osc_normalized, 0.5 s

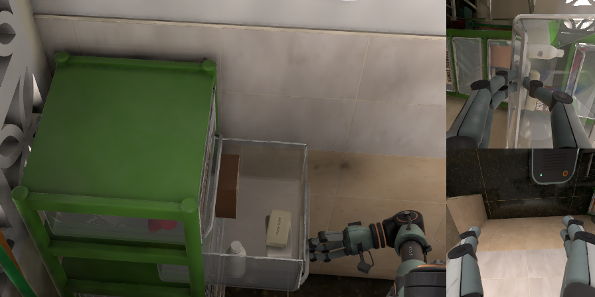R 314 -327 409, 0 0 -100, 0 100 0, 126, tips 0 -75 146, 12 74 147, -12 74 147. L 423 387 21, -18 96 -20, -4 20 98, 2, tips 0 10 144, 12 -10 147, -12 -9 146. Camera -358 495 1476, 58 6 -81, 9 -100 -1

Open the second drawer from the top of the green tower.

[0.000, 0.000, 0.000, 0.000, 0.000, 0.000, -1.00, 0.000, 0.000, 0.000, 0.000, 0.000, 0.000, 0.000, 0.000, 0.000, 0.000, -0.098, 0.001, -0.008, 0.006, 0.028, 1.00, 0.000, 0.000, 0.000, 0.000, 0.000, 0.000, 0.000, 0.000, 0.000]
